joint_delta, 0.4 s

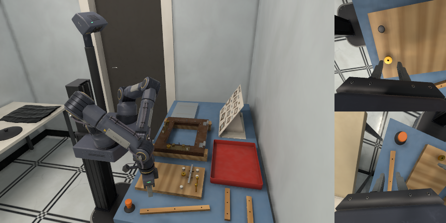R joints 55 32 32 98 -44 52 -25, 417 -440 151, 1 1 -100, -42 91 0, 31. L joints -42 79 23 78 -46 52 -16, 317 -236 66, 0 0 -100, 97 -25 0, 39. Torso joints 592. Base. Camera 705 -1111 907, -24 86 -45, 97 24 -5

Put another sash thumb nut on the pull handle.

L500524490506483473511500 B500500500
